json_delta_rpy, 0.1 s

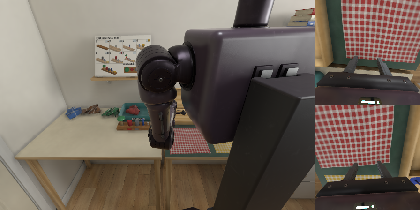R 437 -154 836, 1 0 -100, 98 -18 0, 58. L 479 65 837, 0 0 -100, -98 19 0, 58. Base. Camera -291 289 1482, 86 -16 -48, -19 -98 -2

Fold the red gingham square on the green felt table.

{"right": {"position": {"x": -11.7, "y": 1.9, "z": -2.1}}, "left": {"position": {"x": -12.3, "y": 2.4, "z": -1.8}}}
